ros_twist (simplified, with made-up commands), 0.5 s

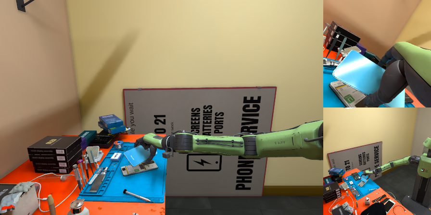R 565 -589 90, 48 -37 -80, 55 -58 60, 49, tips 15 3 125, 15 91 125, 6 44 71, -10 40 63. Camera 561 182 491, -11 -96 -25, -99 12 -2

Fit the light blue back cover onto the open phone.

twist: {linear: {x: 0.018, y: -0.012, z: -0.045}, angular: {x: 0.35, y: 0.23, z: -0.44}}
gripper: {position: 0.046}
thumb: {thumb_x: 0.000, thumb_y: 0.000, thumb_z: 0.000}
index: {index_x: 0.000, index_y: 0.000, index_z: 0.000}
middle: {middle_x: 0.000, middle_y: 0.000, middle_z: 0.000}
ring: {ring_x: 0.000, ring_y: 0.000, ring_z: 0.000}
